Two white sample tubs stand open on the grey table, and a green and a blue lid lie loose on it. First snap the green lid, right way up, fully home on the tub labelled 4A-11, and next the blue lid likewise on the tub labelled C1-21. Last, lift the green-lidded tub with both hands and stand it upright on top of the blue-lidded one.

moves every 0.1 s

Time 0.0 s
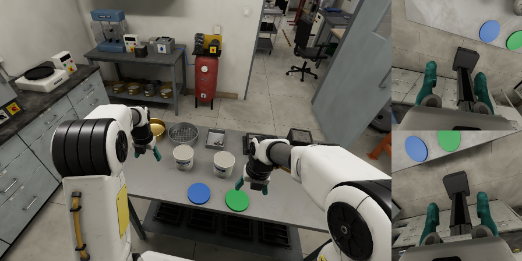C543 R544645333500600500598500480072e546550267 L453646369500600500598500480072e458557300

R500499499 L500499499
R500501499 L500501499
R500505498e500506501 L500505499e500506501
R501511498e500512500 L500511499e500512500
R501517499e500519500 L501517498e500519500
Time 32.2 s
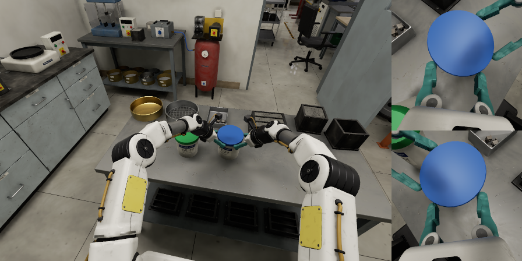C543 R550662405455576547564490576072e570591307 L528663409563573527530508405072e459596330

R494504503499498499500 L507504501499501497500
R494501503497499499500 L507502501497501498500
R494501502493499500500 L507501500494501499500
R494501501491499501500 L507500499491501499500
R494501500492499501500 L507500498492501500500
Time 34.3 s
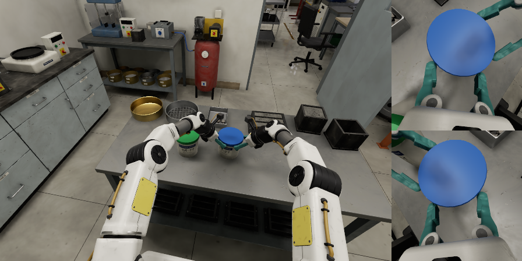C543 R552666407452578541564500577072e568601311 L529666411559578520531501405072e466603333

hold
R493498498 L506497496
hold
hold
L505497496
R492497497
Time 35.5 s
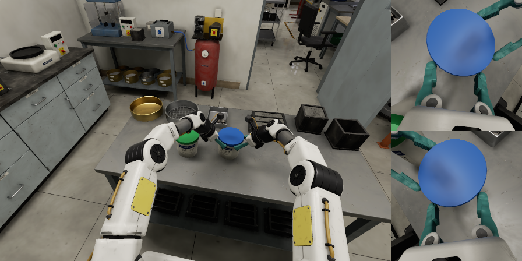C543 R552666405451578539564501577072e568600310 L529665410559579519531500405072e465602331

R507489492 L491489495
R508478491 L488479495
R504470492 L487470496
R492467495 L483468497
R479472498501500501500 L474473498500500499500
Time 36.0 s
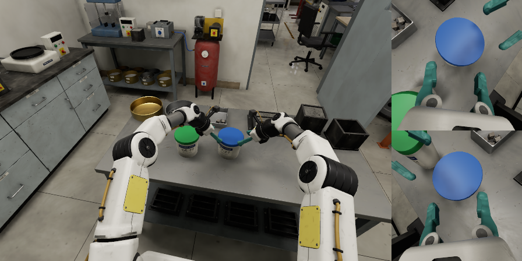C543 R552654403450577539563501578072e569592308 L522654409559578519530500405072e460594330

R462485500 L461485500500499498500
R451497500501500501500 L449496501501499498500
R445504501 L443504500501499498500
R444505501501501501500 L441506500500498498500
R445505500502501501500 L442506500500498498500
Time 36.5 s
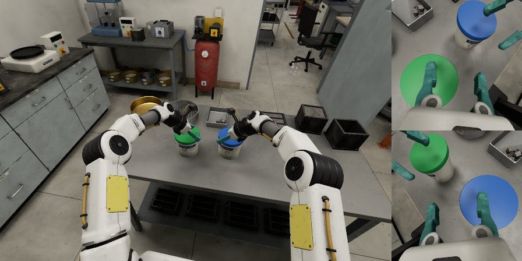C543 R528654404449576541563501577072e561588308 L497653410561576521533500406072e445590326

R446505500e472503505 L444506500
R447505500502500501500 L445506500501499499500
R451505500 L450505500501498499500
R463504499501500501500 L461504500
R477502499 L476502499500499499500
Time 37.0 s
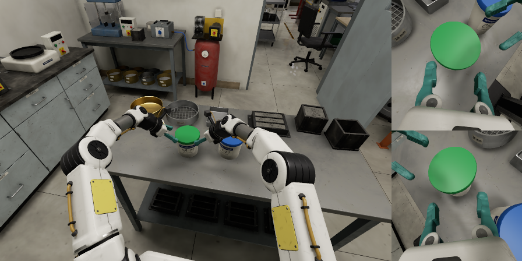C543 R505656405448575542563500577072e549590311 L474656410563574524535500406072e433593323

R490500499 L489500499
hold
hold
hold
hold
R500506498501502501500 L502506499501501499500
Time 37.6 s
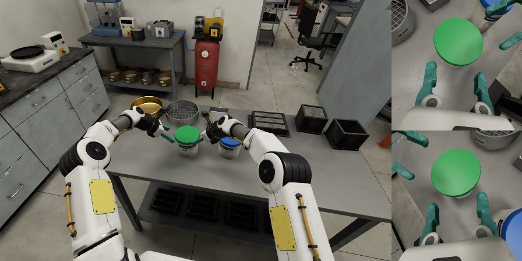C543 R503657405448574542563500577072e547591311 L471657411563574524535500406072e432593323

R498515499502504502500 L503515500501501498500
R495527501503505504500 L505527503501501496500
R492532504504505504500 L508532505502501495500
R492531507503504503500 L512531506502502496500
R491523509 L515523506
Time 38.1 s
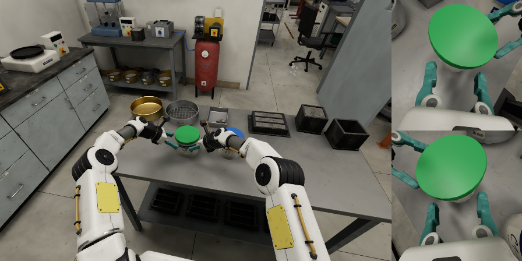C543 R500669407448570549569500573072e548598313 L474669413568569523533500406072e433605326

R491513509 L515513505500501500500
R490506508 L514506503
R491501505 L512501500
R492498502 L509498499501499500500
R493494500 L511494497
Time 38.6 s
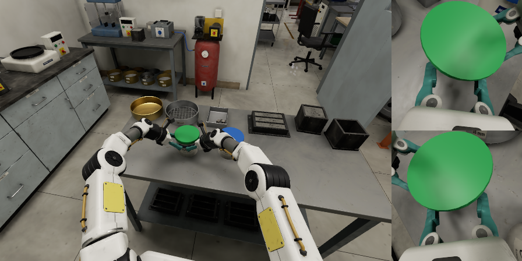C543 R497673411449570550569500572072e543606315 L479673415567570524534500406072e437609329

R494488500501501501500 L513487496500500499500
R500477498 L518477495
R506467497 L524467493500501499500
R512461496 L530462493
R517459497 L534460493
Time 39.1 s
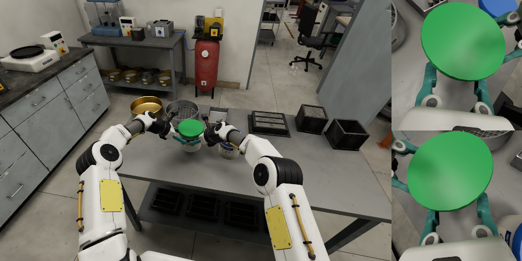C543 R503662410449570551571500571072e546597313 L485661414567570525536500407072e437600327

R518459497 L536460494
R519458498501498501500 L536459494501502499500
R519458497 L536459494
R519459497 L536460493
R521462496 L537463493
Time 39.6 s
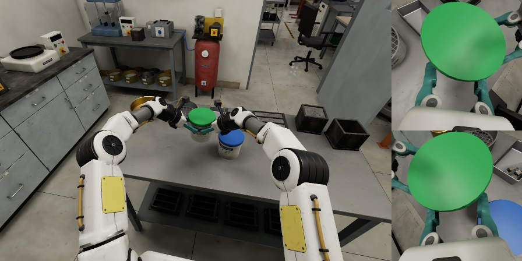C543 R515643409449570551571500571072e553586308 L497643413566570526537500407072e442589325

R523467496501497500500 L540467493
R528477496 L544477493501502499500
R532487496 L548487492
R535495495500497501500 L552495492
R537499495 L554498492
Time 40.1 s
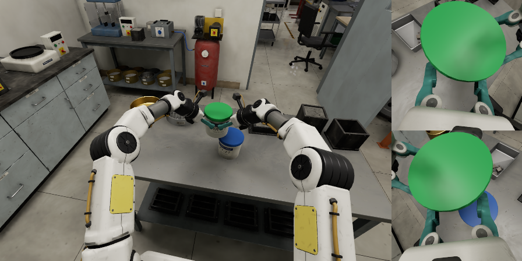C543 R534637408449570550570500571072e561582305 L516637412566570527538500407072e451585325

R535501495501497501500 L552500492500502499500
R532501495 L549499492
R522500496501496501500 L539499492
R512499497 L528497493
R501498497 L517496494
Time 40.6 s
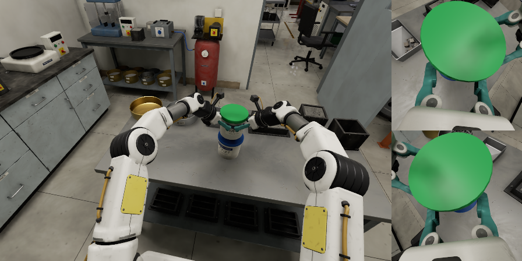C543 R549638407448570550570501572072e568584304 L531639411566570527538499408072e461587327

Re495504504
L507496495
hold
hold
R491499497 L507499494
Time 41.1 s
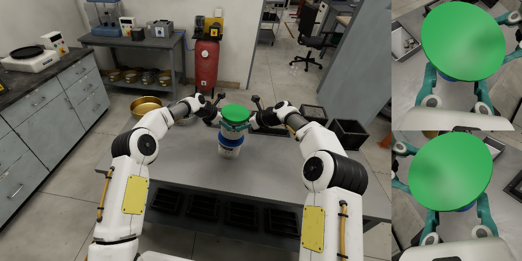C543 R550639407449570550570501572072e568584304 L532639410566570527538500408072e462588327

R490502496 L507502493
R490505495 L507505492
R490506495 L507506492
R490506496 L507506493
R490504497 L507504494
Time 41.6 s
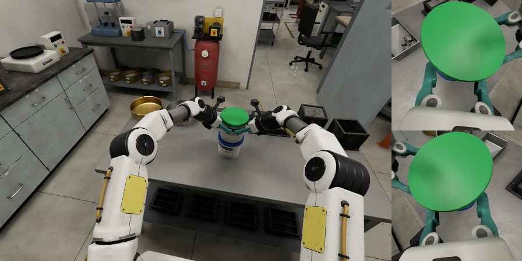C543 R549643406449570550570500572072e568584304 L532643409566570527538500408072e461588327

R490502498 L507501495
R490500498 L507500495
hold
hold
R493499498 L506499496
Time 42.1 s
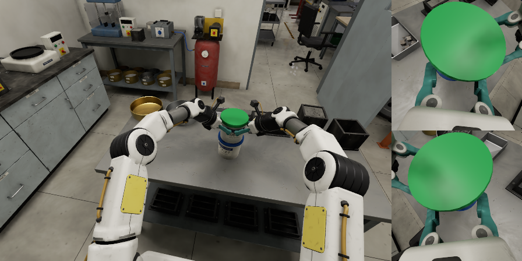C543 R549643406449570550570500572072e569585304 L532643410566570527538500408072e461589328

R495499497 L504498496
R500498495 L499498495
R505498491 L494497494
R512496484 L485496489
R517493477 L477493485
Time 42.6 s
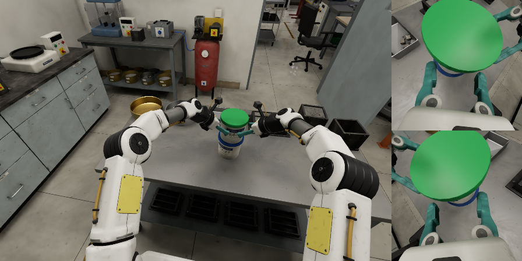C543 R552643403447569549568500573072e571583302 L529643408567570526536500407072e458587327

R518489469 L471489478
R519485463 L468485472
R519482460 L467483469500500500500
R517482461 L470483470
R513486470 L477486477
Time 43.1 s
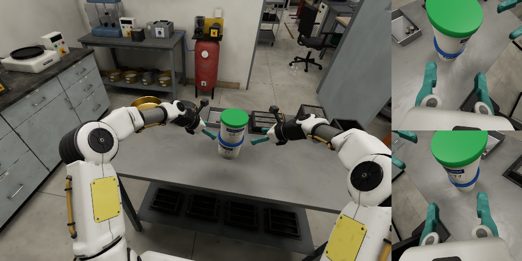C543 R561635385447569550568500573072e576570289 L513636395567569527537500407072e444574317

R508491481 L485491485
R504496491 L492496493
hold
L499499498
hold
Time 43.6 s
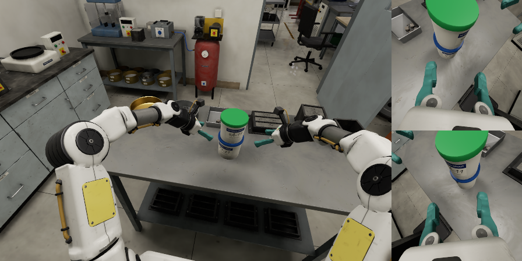C543 R563634382447569549568500574072e577567285 L511634392567569526536500407072e441571313

hold
hold
hold
R499499499 L499499499
hold
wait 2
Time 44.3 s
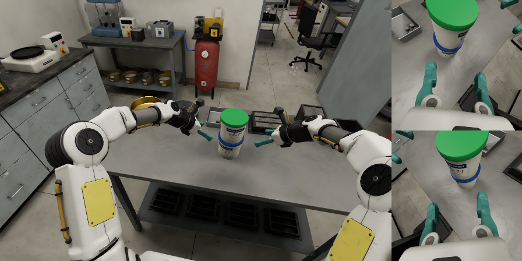C543 R563634382447569549568500574072e576567286 L510634392567569526536500407072e440571313

hold
hold
hold
hold
hold
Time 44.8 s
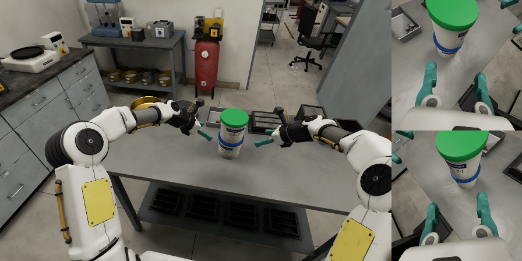C543 R563634382447569549568500574072e576567285 L510634392567569526536500407072e440571313

done
